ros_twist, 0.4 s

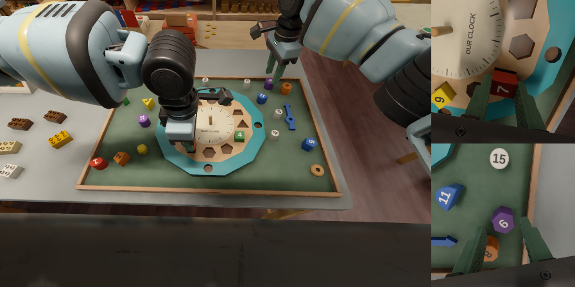R 690 -176 62, 1 -1 -100, 97 24 1, 44. L 427 71 64, 0 0 -100, -100 0 0, 30. Base. Head 1 60. Camera 214 2 421, 50 1 -87, 2 -100 0

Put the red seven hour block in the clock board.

right_twist: {linear: {x: 0.003, y: 0.001, z: -0.033}, angular: {x: 0.00, y: 0.00, z: 0.00}}
right_gripper: {position: 0.044}
left_twist: {linear: {x: -0.003, y: 0.002, z: -0.026}, angular: {x: 0.00, y: 0.00, z: -0.02}}
left_gripper: {position: 0.024}
cmd_vel: {linear: {x: 0.000, y: 0.000}, angular: {z: 0.000}}
head: {pan: 0.00, tilt: 0.00}
